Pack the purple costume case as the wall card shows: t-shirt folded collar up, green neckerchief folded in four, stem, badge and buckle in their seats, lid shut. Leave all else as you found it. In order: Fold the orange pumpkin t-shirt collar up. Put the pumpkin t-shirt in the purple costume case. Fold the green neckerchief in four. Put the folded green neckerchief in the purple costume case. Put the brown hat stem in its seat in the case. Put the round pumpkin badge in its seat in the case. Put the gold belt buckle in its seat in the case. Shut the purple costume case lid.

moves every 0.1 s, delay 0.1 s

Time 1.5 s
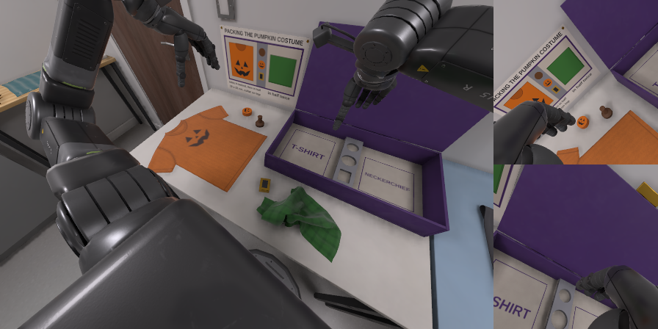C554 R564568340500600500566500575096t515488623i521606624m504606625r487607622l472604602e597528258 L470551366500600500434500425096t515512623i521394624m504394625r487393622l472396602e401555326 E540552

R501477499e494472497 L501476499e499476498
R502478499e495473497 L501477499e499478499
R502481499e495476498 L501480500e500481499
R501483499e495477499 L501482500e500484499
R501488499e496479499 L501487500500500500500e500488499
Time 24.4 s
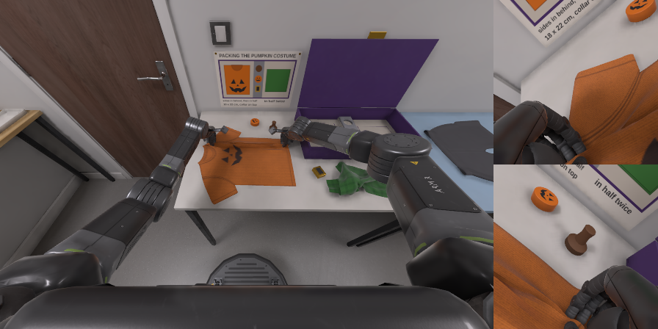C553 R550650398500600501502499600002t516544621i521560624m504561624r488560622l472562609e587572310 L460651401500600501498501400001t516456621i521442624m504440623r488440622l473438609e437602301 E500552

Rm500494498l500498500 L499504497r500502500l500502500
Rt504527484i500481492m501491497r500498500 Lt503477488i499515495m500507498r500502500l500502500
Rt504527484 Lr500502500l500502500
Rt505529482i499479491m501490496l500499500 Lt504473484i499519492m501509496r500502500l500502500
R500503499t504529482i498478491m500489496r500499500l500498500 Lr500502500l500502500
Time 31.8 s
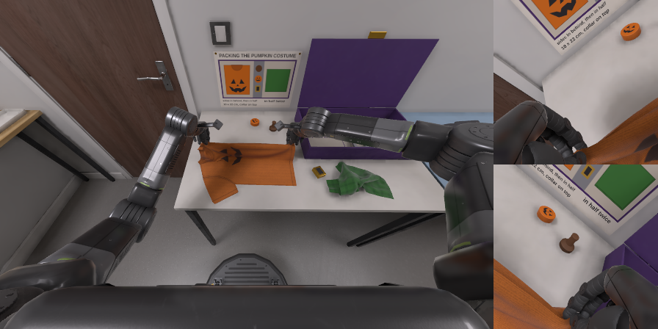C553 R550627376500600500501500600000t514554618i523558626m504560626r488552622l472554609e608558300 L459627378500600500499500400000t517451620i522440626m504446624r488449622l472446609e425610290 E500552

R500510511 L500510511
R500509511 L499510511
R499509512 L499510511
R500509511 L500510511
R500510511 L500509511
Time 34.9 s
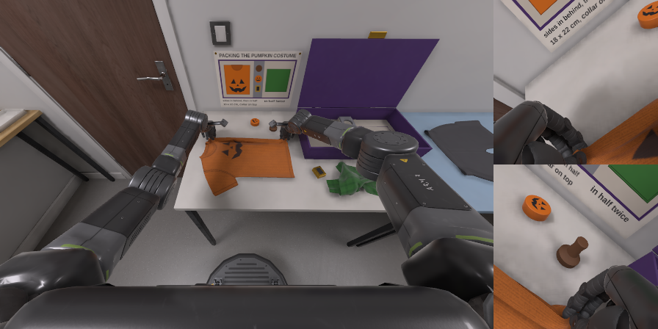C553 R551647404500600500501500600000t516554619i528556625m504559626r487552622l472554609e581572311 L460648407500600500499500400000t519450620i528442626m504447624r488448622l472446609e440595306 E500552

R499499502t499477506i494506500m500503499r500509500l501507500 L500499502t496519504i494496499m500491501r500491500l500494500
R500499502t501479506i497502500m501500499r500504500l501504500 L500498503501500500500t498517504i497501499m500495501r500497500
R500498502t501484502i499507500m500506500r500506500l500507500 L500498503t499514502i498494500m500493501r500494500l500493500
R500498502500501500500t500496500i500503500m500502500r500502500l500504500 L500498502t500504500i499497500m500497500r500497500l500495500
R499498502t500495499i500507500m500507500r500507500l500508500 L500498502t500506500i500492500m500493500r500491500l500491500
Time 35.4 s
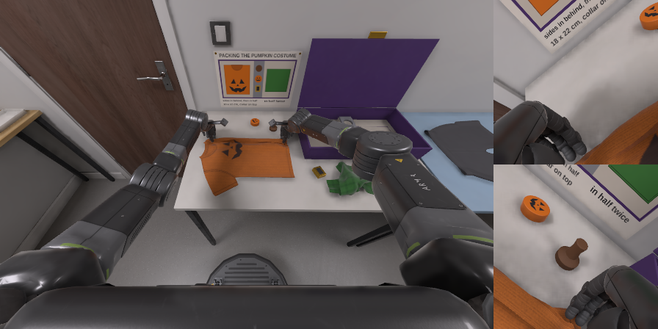C553 R551648406500600500501500600019t515528625i521562625m504563625r487563621l472564609e578572312 L460648408500600500499500400017t514470624i520439625m504437625r488438622l472436609e442593307 E500552

R500499501t500500499i500502500m500503500r500503500l500503500 L500499501t500501500i501497500m500498500r500497500l500497500
R500499501t500495500i500506500m500506500r500507500l500506500 L500499501t500505500i501494500m500494500r500494500l500494500
L499499500
R500498500 L500498500
hold
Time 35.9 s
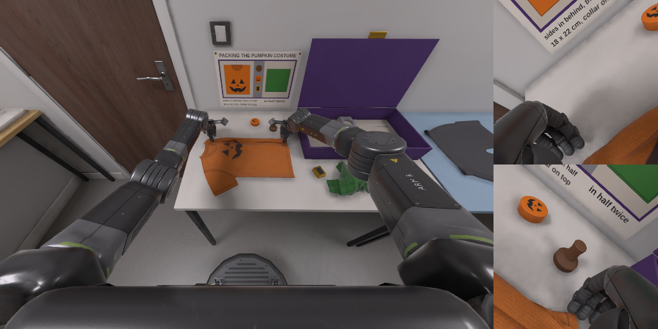C553 R551648407500600500502500600031t515524624i521570625m504570625r487571622l472572609e576573312 L460648410500600500499500400030t515475624i521431625m504430625r488430622l472428609e443591308 E500552

hold
hold
R499492498t500499500i500501500m500501500r500501500l500502500 L499492498t501502500i500498500m500499500r500498500l500499500
R499486498t500497500i500503500m500503500r500503500l500503500 L499486498t501503500i500497500m500498500r500497500l500497500
R500478499m500503500l500503500 L499479499t500503500i500497500m500497500r500497500
R500476499i500502500m500503500l500502500 L500476499t500503500i500497500r500498500l500497500
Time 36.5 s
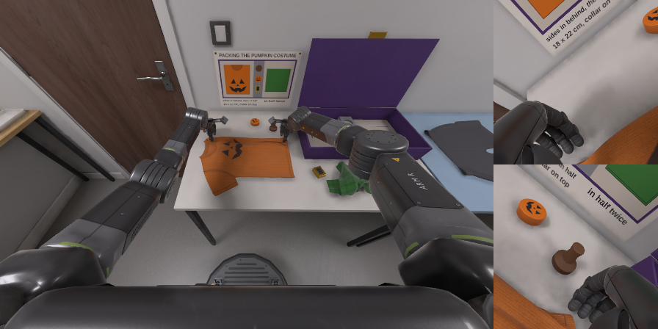C553 R551644407500600500502500600035t515522624i521572625m504572625r487573622l472575609e578570312 L460645410500600501499501400035t515478624i521428625m504428625r488427622l472426609e442591308 E500552

R500476499499500500500t500497500i500503500m500503500r500503500l500503500 L500475499500501500500t500504500i500497500m500497500r500497500l500497500
R499479497 L500479497
R500484491t500497500i500503500m500503500r500503500l500503500 L499484491t500503500i500498500m500497500r500497500l500497500
R500487484t500497500i500502500 L499488484499500500500t500503500i500498500m500497500r500497500l500497500
R500490475i500502500m500502500r500502500l500502500 L499490475i500498500
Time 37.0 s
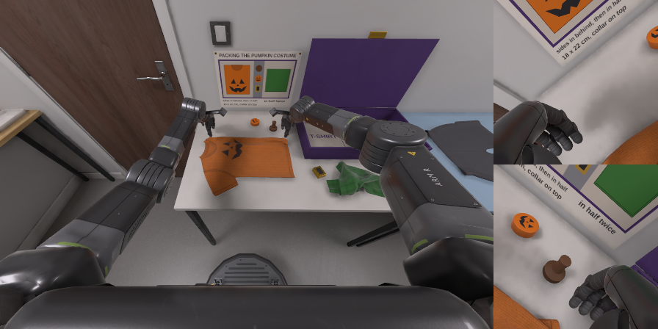C553 R551635405500600499502501600043t515518624i521576625m504576625r487577622l472579609e585565312 L460635408500600500498500400044t515483624i521424625m504424625r488423622l472421610e438593307 E500552

R499491469t500497500i500502500m500502500r500502500l500502500 L500491469t500502500i500497500m500498500r500498500l500498500e482521482
R500493465i500502500m500502500r500502500l500502500 L500493465
R499495466 L500495466t500501500m500499500r500499500
R500497468 L499498468t500501500r500499500
R500500470 L499500471
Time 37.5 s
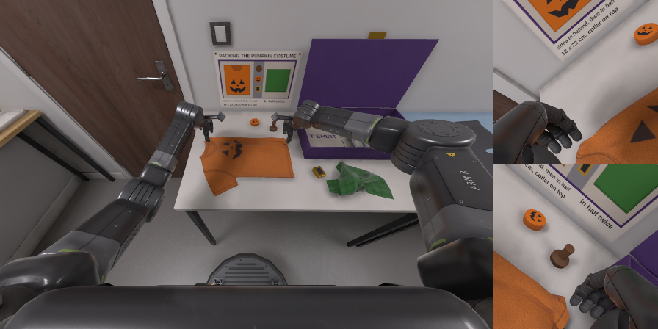C553 R550632391500600500502500600049t514515624i521579625m504579625r487579622l472581609e598561306 L459632394500600500498500400049t515485624i521421625m504421625r488421622l472419610e430604297 E500552

R500501471e516495491 L500502472
R499502472 L500503473
R499503472 L500504473
R499505473 L500505473
R500507474 L500506474
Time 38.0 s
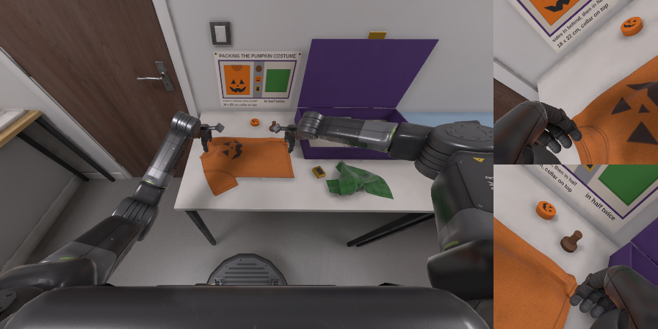C553 R550634378500600500502500600049t514515624i521579625m504579625r487579622l472581609e606560301 L459634380500600500498500400049t515485624i521421625m504421625r488420622l472419610e425612288 E500552

R500507476 L500507476
R500506480 L500507481
R500505485 L499506486
R499503492 L499503492
hold
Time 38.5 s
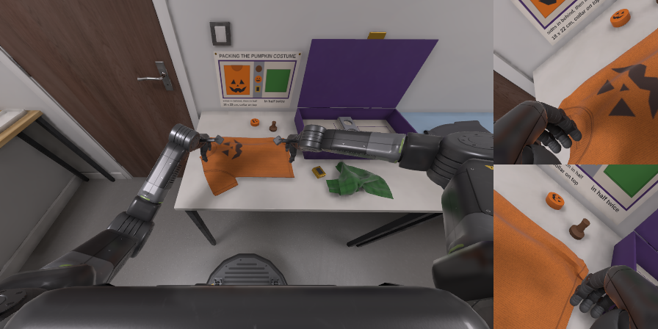C553 R550637368500600500502500600049t514515624i521579625m504579625r487579622l472581609e609562299 L459637371500600500498500400049t515485624i521421625m504421625r488420622l472419610e423615282 E500552

R500499499 L500499499
hold
hold
hold
R499502499 L500502498
R499505498 L500505497
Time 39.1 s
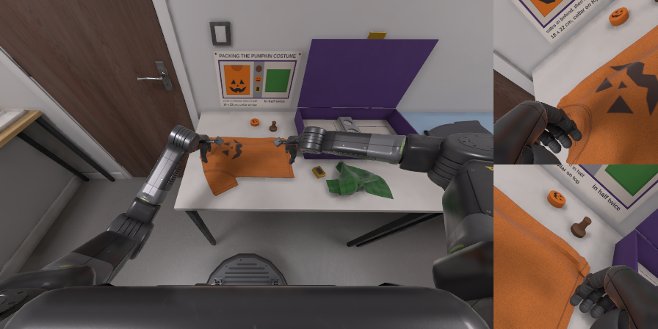C553 R550637368500600499502501600049t514515624i521579625m504579625r487579622l472581609e609562298 L459637371500600500498500400049t515485624i521421625m504421625r488420622l472419610e423616282 E500552

R499510497 L501510496
R500512496 L501512496
R499514496501500500500 L501514496
R499515496 L501515495
R499515496 L501515495
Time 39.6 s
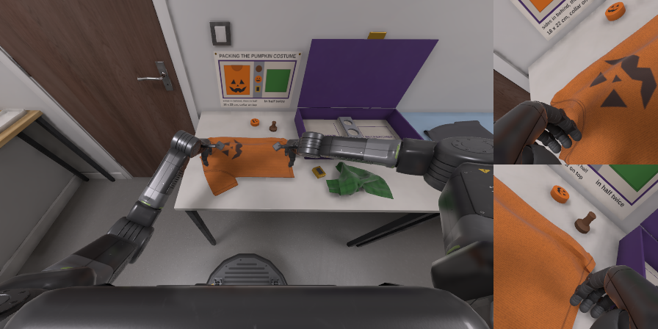C553 R550643367500600500502500600049t514515624i521579625m504579625r487579622l472581609e609565298 L460643370500600500498500400049t515485624i521421625m504421625r488420622l472419610e423618279 E500552

R499513496 L501513495
R499510497 L501510496
R499508498 L501508497
hold
hold
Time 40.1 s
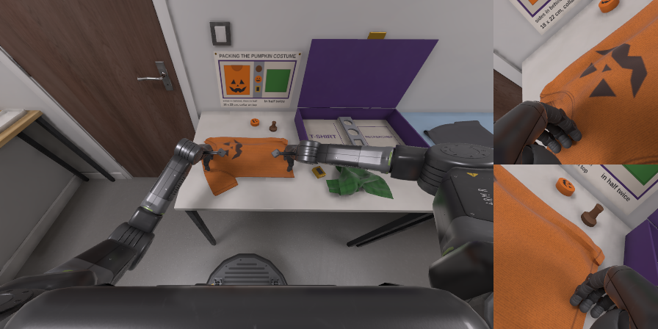C553 R550649366500600500502500600049t514515624i521579625m504579625r487579622l472581609e608568298 L460649368500600500498500400049t515485624i521421625m504421625r488420622l472419610e423619276 E500552

hold
L499499499
R500500499 L499501499
R500502499 L499502499
R500503499 L500503499
R499502499 L500503499
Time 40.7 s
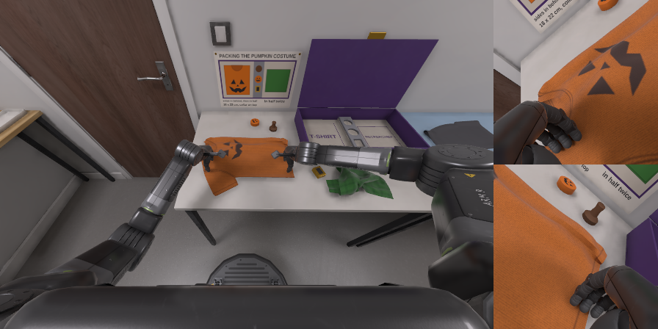C553 R550650366500600500502500600049t514515624i521579625m504579625r487579622l472581609e608569298 L460650368500600500498500400049t515485624i521421625m504421625r488420622l472419610e423619276 E500552

R499502499 L500503499
R500503499 L500503499
Rt501500500 L500504499
R500502499t501502500i500499500m500498500r500498500l500498500 Lt500498500i500502500m500501500r500502500l501501500
Rt501507500i500497500m500499500r500494500l500494500 Lt501492500i500503500r500506500l501505500
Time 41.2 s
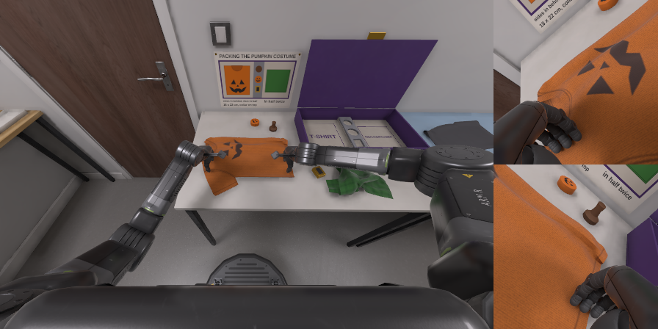C553 R550650367500600500502500600049t514515624i521579625m504579625r487579622l472581609e607569299 L460651369500600500498500400049t515486624i521421625m504421625r488421622l472419610e423619276 E500552

Rt501514499i500493500m500497500 Lt501485499i499507500m500503500
R500503499t502519497i500491499m500496499 L500503499500500500500t502480496i499510499m500505499r500504500l500504500
Rt502518496i500490498m500494499r500497500l500497500 Lt502481496i500510499m500507499r500504500l500504500
Rt501509498i500493499m500494500r500495500l500495500 Lt501491498m500506500r500505500l500505500
Rt500501500i500496500 L499503498t500500501i500503500l500505500
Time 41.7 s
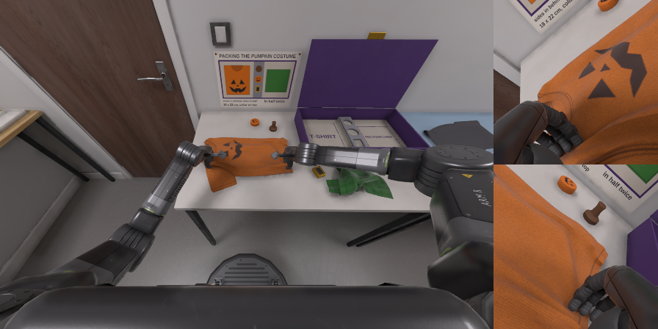C553 R550651366500600501502499600020t517535621i521568624m504572624r487571622l472573609e607569298 L460651369500600501498501400018t517464621i521432624m504429624r488429622l473427610e424619276 E500552

Rt499495502i500500501m500499501r500498500l500499500 Lt499505502i500500501m500501501r500501500l500502500
Rt499490503i500503501m500502501r500502500l500503500 Lt499511503i500497501m500498501r500498500l500498500
Rt499487502i500505501m500503501r500504500l500504500 Lt499513503i500495501m500497501r500496500l500495500
R500503498t499489502i500505501 Lt499511502i500495501
Rt499490501i500505501 Lt499510501i500495501
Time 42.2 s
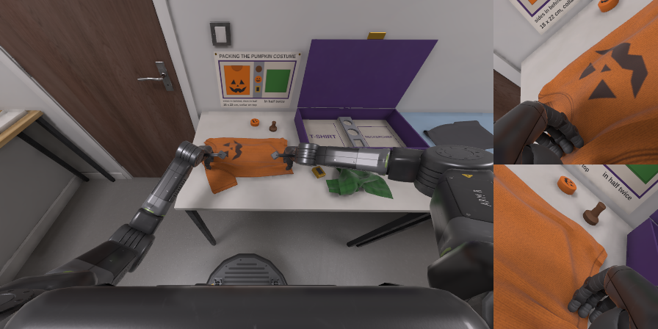C553 R550650367500600501502499600031t515525624i521571625m504572625r487573622l472575610e607569299 L460650369500600501498501400031t515474624i521429625m504428625r488427622l473425610e423620276 E500552

Rt499492501m500502501 Lt499509500i500496500m500498500
Rt500492501m500502501 Lt500508500
R501503499t500498500i501500500m500499500r500498500l501499500 Lt500503500i500499500r500502500l500501500
Rt501506500i500497500r500494500l501494500 Lt501492500i500504500m500502500r500506500l500506500
Rt501514498i500493499m500497500 Lt502481496i500510498m500505499
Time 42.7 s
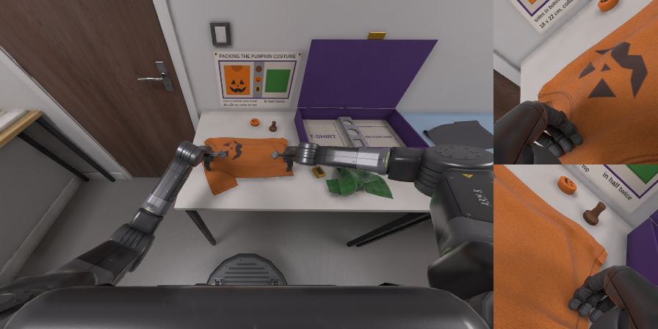C553 R550650367500600501502499600036t515521624i521572625m504572625r487571622l473573610e607569299 L460650369500600501498501400037t515480624i521428625m504427625r488429622l473426610e423619276 E500552

Rt502521496i499490498m500496499 Lt503470491i500516496m501508498
R500502499t502521494i500489497m500494498r500497500l500497500 Lt503473490i500515496m501508498r500502500l500503500
R500502499t501512496i500492498m500495499r500496500l500497500 Lt501486495i500509498r500503500l500504500
R500502498t500501500i500497500r500496500l500496500 Lt500499501i500504500m500502501r500504500l500505500
Rt499494503i500501501m500500501r500497500 L499503498t499504503i500502501m499500502r500504500
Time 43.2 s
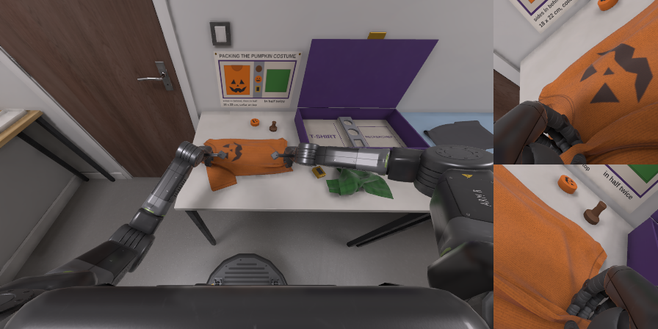C553 R550651366500600500502500600005t517543620i521561623m504565623r487564622l473566610e607569298 L460651368500600501498501400002t517455618i521440623m505436623r488435622l472434610e423620276 E500552

R500502498t499493503r500497500l500497500 Lt499506504i500501501r500504500l500504500
Rt499494502i500501501m500500501l500497500 Lt499506503i500500501m500500501r500504500
Rt499495502i500501501m500500501r500498500 Lt499505502m500500501r500504500l500503500
Rt499495501i500502501 Lt499504502i500499501l500502500
Rt500495501 Lt500504502
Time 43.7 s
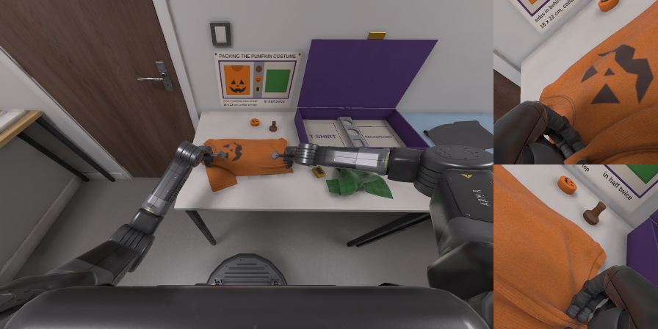C553 R549651367500600501502499600012t515536623i521561624m504565624r487560622l473562610e607569299 L460651369500600501498501400008t516462622i521441624m504437624r488441622l472439610e423620276 E500552

Rt500495501i500503501m500501501r500501500l500501500 Lt500505501i500497501m500499501r500498500l500499500
Rt500494502i500504501m500502501r500505500l500505500 Lt500508501i500495501m500497501r500494500l500495500
Rt500493502i500505501r500507500l500507500 L499504498t499510502i500493501m500496501r500492500l500492500
Rt500493501m500502501 Lt499509502i500493501
Rt500493501i501505501m500502501 Lt500509501i500493501m500496501
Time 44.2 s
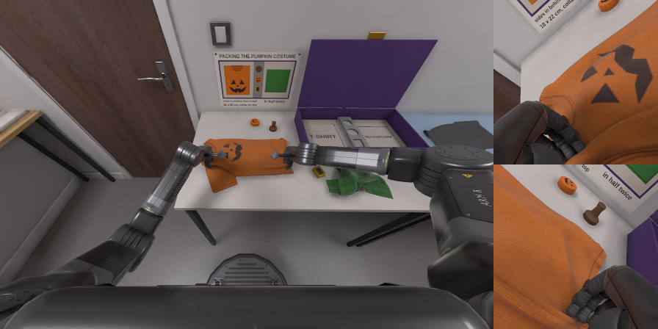C553 R549651367500600501502499600019t515531624i521564625m504565625r487567622l473569610e607569299 L460651369500600501498501400018t515468624i521436625m504435625r488434622l472432610e423620276 E500552

Rt500493501m500502501 Lt500509501
Rt499493501i501504501m500503501 L499504498t500508501i500496501
R501503499t500498501i500500501m500500501r500498500l500498500 Lt500502501i500500501m500501501r500502500l500502500
Rt500506499i500498500m500499500r500494500l500494500 L499504499t500493499i500503500m500501500r500505500l500505500
Rt501515496i499493498m500496499 Lt501484496i500508498m500504499r500505500
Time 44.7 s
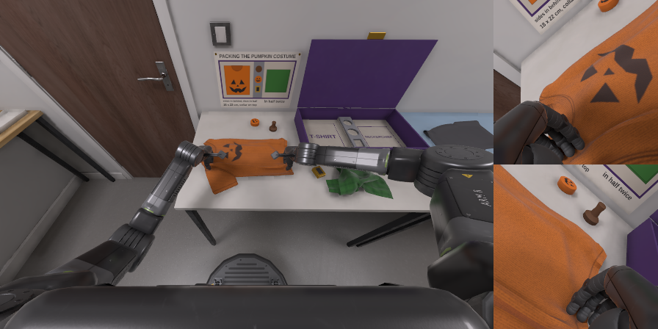C553 R549650367500600501502499600022t515528624i521565626m504566625r487565622l472567610e607569299 L460650369500600501498501400023t515472624i521434626m504434626r488435622l472433610e423619276 E500552

R500503499t502522493i499489496m500494498r500495500l500496500 Lt502479494i500511497m500506498r500504500l500504499
Rt502518494i499490497 Lt502483494i500510497r500503500l500503499
Rt502514494i500491497m500495498r500498500l500498500 Lt501489496i500507498m500504499l500503500
Rt501511495i500492498m500496499 Lt501493497i500506498r500502500
R500502498t501508497i500494499m500497500r500498500l500498500 L500503498t500496499i500504499m500502500r500502500l501502500
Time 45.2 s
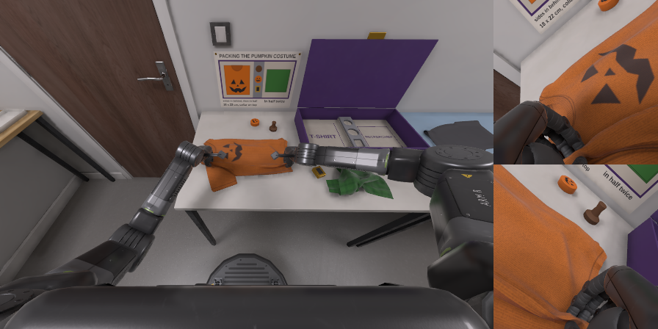C553 R549651366500600501502499600001t516543620i521559624m504560623r487559622l472562610e607569299 L460651369500600501498501400002t517457621i521441624m504440624r488441622l472439609e423619276 E500552

Rt500505499i500495499m500498501l500498500 Lt500499500i500503499m500501500r500502500
Rt500502500i500496499r500498500l500497500 L500504498t499502501i500501500m500500501l500502500
R500503499t500501500m500499500r500498500 Lt499500501i500502500m500501501r500501500
Rt500501500i500497500r500498500 Lt500495499i499504499m500502500
Rt500503499i500496499m500499500 Lt501491496i499506498m500503499r500501500
Rt501512495i500492498m500497499 Lt502483492i499511496m500506498r500502500l500501500
Rt503522490i499487495m500494498l500499500 L499504498t502479490i500514495m500507498
Rt504531482i499482492m501491496 Lt504470482i500519492m501509496
Rt505532481i499480491m501490496r500499500 Lt505468480i499521491m501510495l500501500
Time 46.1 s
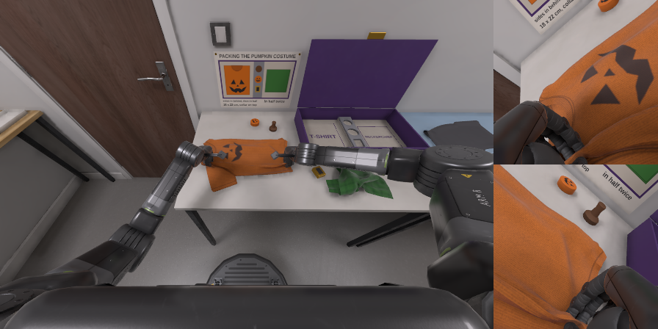C553 R549651367500600501502499600000t516543621i520558624m504558624r487556622l472558610e607569299 L460651369500600501498501400000t516457621i521442624m504442624r488444622l472442609e423620276 E500552

R501503498t505533480i500479491m501490496r500498500l500499500 Lt504468480m501511496r500501500
Ll500501500
Rt505533480i501477490m500489496r500498500l500498500 Lt503467479m500512495r500502500l501502500
Lt503466479
Rt507534479 Lm500512495
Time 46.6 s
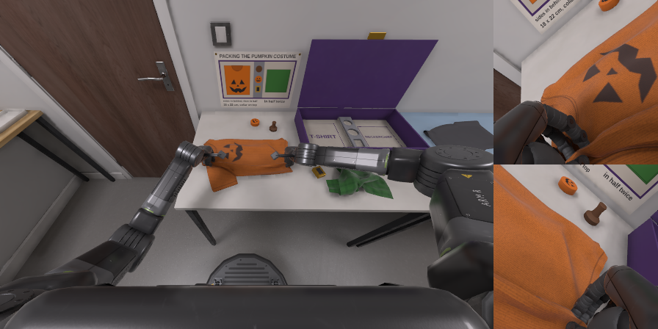C553 R549651366500600501502499600000t514544621i516559625m504556624r487554622l472556610e607569299 L460651369500600501498501400000t519457621i528443624m505442624r488446622l472444609e424620276 E500552

Ri503476490m501489495r500499500l500499500 Li491520491l500501500
Lr500501500
R501503499i502475489r500499500l501499500
Rt505535478m501489495r500499500l501499500 Lt502465479m500512495
hold
Ri500475489r500499500l500499500 L500504498t502465478l500501500
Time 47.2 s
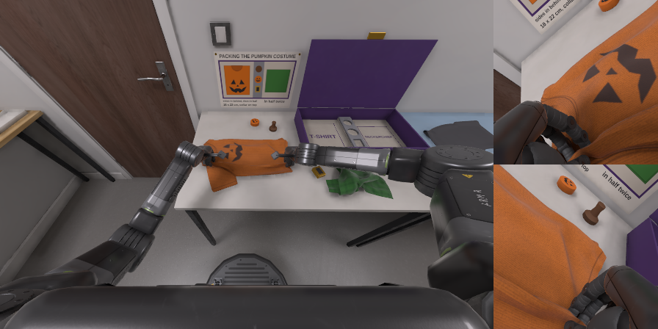C553 R550651366500600501502499600000t516544622i520559625m503555624r487552622l473554610e607569299 L460651369500600501498501400000t519456622i530444625m504443625r488447622l473445609e423620276 E500552

R500502499 L500503498i490520491m500512494r500501500
R500499500 L500500499t502465478i490521491
R500495501i500474488 L499495500
R500490502r500499500l500499500 L498490501499499500500t504465478i493523489m502512495
R500485503t505535478 L498485503499499500500t505467479i497525488r500501500l500501500
R500482503500499500500 L499483503i497526488
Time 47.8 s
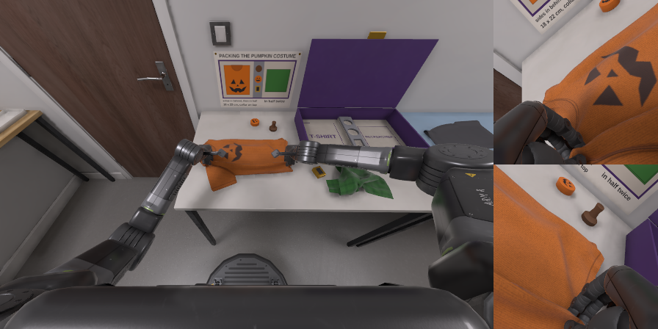C553 R550648367500600500502500600000t516544622i520559626m503554624r487551622l472553610e608567298 L460648369500600500499500400000t516454621i522441626m504445624r488448622l472446609e424619277 E500552

R500481503m502489495 L500481504m501511495
R500482505 L500482504
R499483506499500500500i499473488 L500482506t505467479
R500482507 L499483506
R499482507m499488494 L499483507
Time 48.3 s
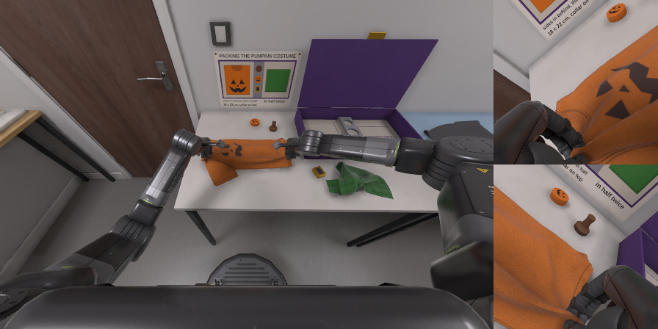C553 R550639370500600499501501600000t518544622i522559626m506555625r487550622l472552610e608563299 L460639372500600500499500400000t516454621i522441626m505445624r488449622l472447609e424616282 E500552

R500483507t504536477r500499500l500499500 L499483507
R499483508i497473487 L500483508
R500484508 L500484509
R499484509 L500485509
R500485509 L500485509
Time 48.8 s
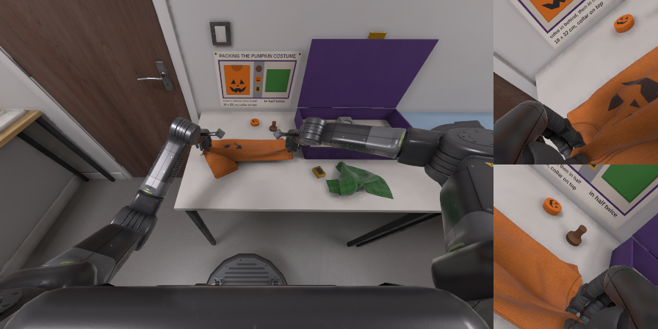C553 R550632374500600499501501600000t517546622i521559626m503553625r487550622l472551610e608559300 L460632376500600499499499400000t516453621i522441626m505445624r488449622l472447609e425612287 E500552

R499485510 L499485510
R500485510 L499485511
R500486511 L499485511
R500486512 L500486512
R499486513 L500486513
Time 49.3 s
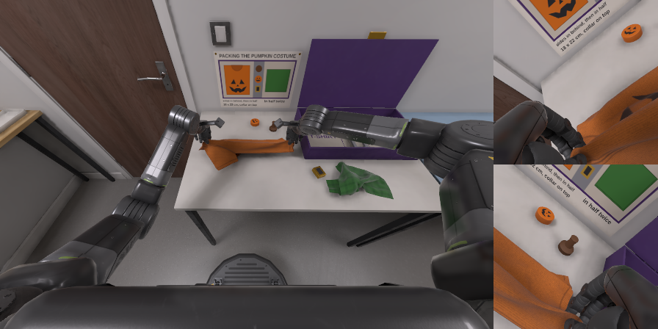C553 R550625380500600499501501600000t517546622i521559626m503553625r487549622l472551610e606556302 L460625382500600499499499400000t516453621i522441626m505445624r488449622l472447609e427608293 E500552

R499487513 L500488513
R500488513 L499488513
R500488514 L499489514
R499489514 L499490514
R499490514 L500491514
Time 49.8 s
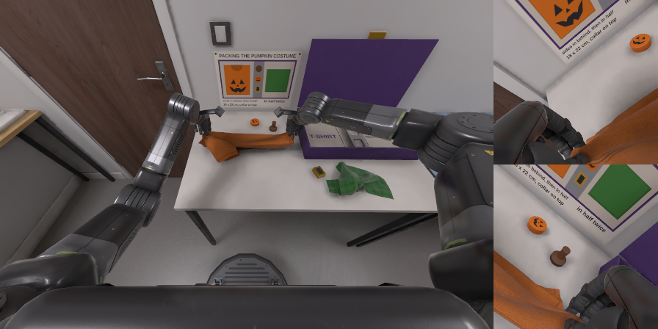C553 R550620387500600499501501600000t517546622i521559626m503553625r487549622l472551610e602554304 L460620389500600499499499400000t516453621i522441626m505445624r488449622l472447609e430602299 E500552

R499492514 L500491514
R500492515 L500492514e502485512
R500492515 L499492515e498482513
R500492516 L499492516e497481513
R500494515 L499493515
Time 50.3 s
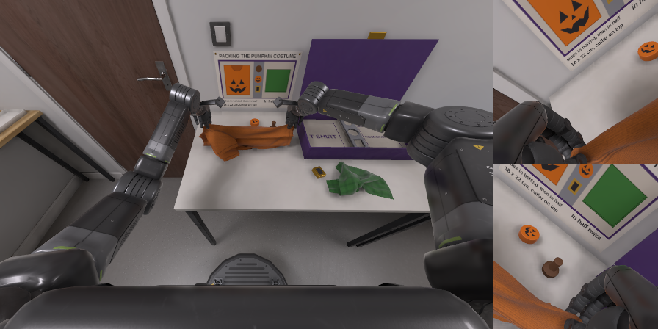C553 R550616394500600499501501600000t517546622i521559626m503553625r487549622l472551610e597553307 L460617397500600499499499400000t516453621i522441626m505445624r488449622l472447609e430595305 E500552

R499494514 L500495514
R500495512 L500495512
R500496510 L500496510
R500497506 L499497506
R499498502
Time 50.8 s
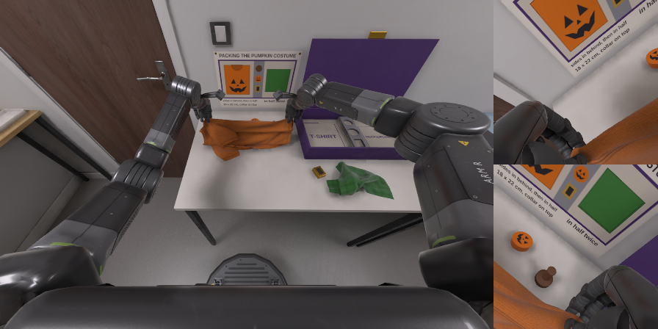C553 R550615400500600499501501600000t517546622i521559626m503553625r487549622l472551610e592553310 L460615402500600499499499400000t516453621i522441626m505445624r488449622l472447609e433590308 E500552

hold
hold
L500499499
hold
hold
hold
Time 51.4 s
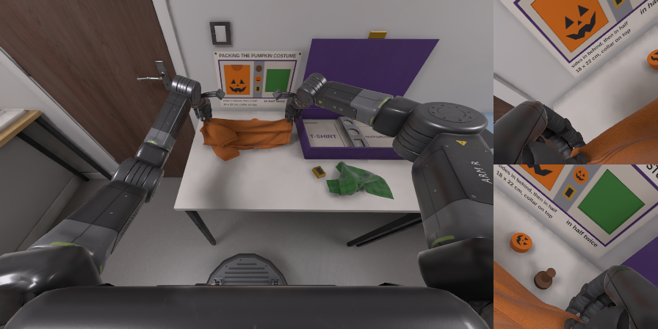C553 R550615400500600499501501600000t517546622i521559626m503553625r487549622l472551610e592553310 L461615403500600499499499400000t516453621i522441626m505445624r488449622l472447609e433590308 E500552

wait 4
R500496498 L499496498
R500493497 L499493497
R500489496 L499489496
R500487495 L500487495
R500485494501501500500 L500484494
R500484493 L500483493
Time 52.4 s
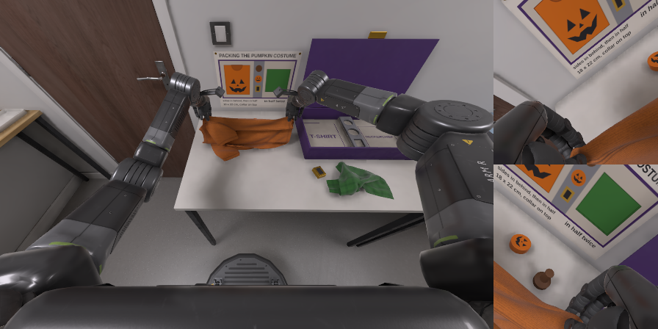C553 R550611399500600499501501600000t517546622i521559626m503553625r487549622l472551610e594551309 L461611401500600500499500400000t516453621i522441626m505445624r488449622l472447609e432589308 E500552

R500484492 L499483493
R500483492 L499483492
R500484492 L499483492
R500484491 L500484492
R500484491 L500484491
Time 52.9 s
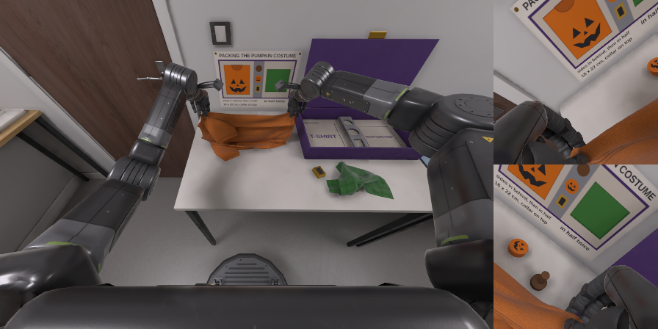C553 R550604396500600500502500600000t517546621i521559626m503553625r487549622l472551610e598547307 L460604398500600500499500400000t516453621i522441626m505445624r488449622l472447609e431588309 E500552

R500484491 L500485491
R500485491 L500484491
R500485490 L499485490
R499484489 L499485490
R499485489 L499485489
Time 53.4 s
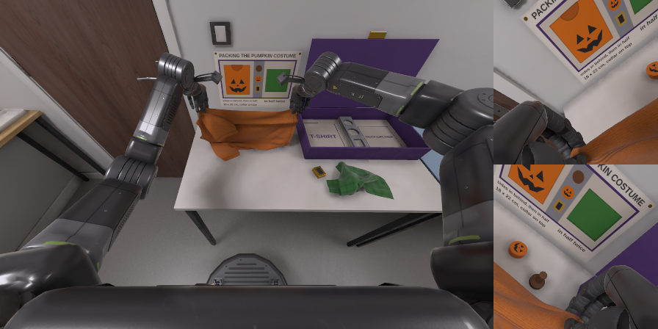C553 R550597392500600500502500600000t517546621i521559626m503553625r487549622l472551610e601544305 L460597394500600500499500400000t516453621i522441626m505445624r488449622l472447609e429587309 E500552

R499485489 L500485489
R500485489 L499485489500501499500
R500486489 L499486489
R499488490 L499488490
R499490492 L500490492
